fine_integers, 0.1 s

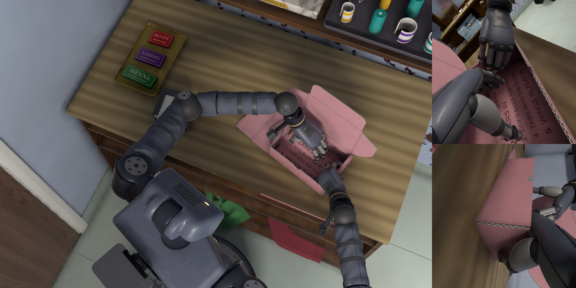R 591 -108 30, 74 9 -66, -5 100 9, 6, tips 11 36 123, 20 56 124, 4 58 124, -12 60 121, -28 61 110. L 571 19 55, 0 0 -100, -19 98 0, 89, tips 15 5 124, 21 -99 125, 4 -99 125, -12 -100 121, -28 -100 105. Base. Camera -53 -334 1749, 23 31 -92, 74 -67 -4
59125,-10808,2963,-117,22989,1245,605,1093,3621,12258,1963,5624,12372,416,5828,12375,-1236,5992,12095,-2811,6077,10952,57125,1879,5464,2977,-31248,42,8941,1482,531,12449,2083,-9919,12546,406,-9903,12529,-1228,-9993,12146,-2834,-9998,10471,0,0,0

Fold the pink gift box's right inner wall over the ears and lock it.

59781,-10922,2185,-261,22702,1367,1054,1093,3421,12158,1863,6024,12372,416,6228,12375,-1236,6392,12095,-2806,6370,10948,57432,1910,1750,3019,-31237,37,8957,1502,565,12486,2079,-9938,12542,409,-9955,12527,-1237,-9990,12190,-2829,-9997,10507,0,0,3
